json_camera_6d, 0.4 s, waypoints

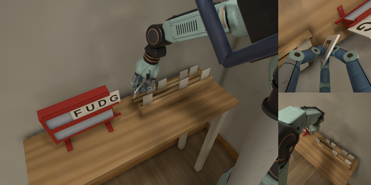R -1 -17 807, -29 68 68, -82 -54 19, 0, tips 0 -10 147, 6 4 146, -6 4 146. Base. Camera 765, -5 -68 -73
{"arm": {"position": [-0.001, -0.017, 0.807], "rotation": [-0.496, 0.501, -0.709, -0.820, -0.539, 0.193], "gripper": 0.000, "thumb": [0.000, -0.010, 0.147], "index": [0.006, 0.004, 0.146], "middle": [-0.006, 0.004, 0.146]}, "base": [0.000, 0.000, 0.000]}

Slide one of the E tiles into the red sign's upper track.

{"arm": {"position": [-0.034, -0.010, 0.808], "rotation": [-0.776, 0.096, -0.623, -0.538, -0.617, 0.574], "gripper": 0.003, "thumb": [0.000, 0.006, 0.138], "index": [-0.008, -0.009, 0.135], "middle": [0.008, -0.007, 0.135]}, "base": [0.000, 0.000, 0.000]}
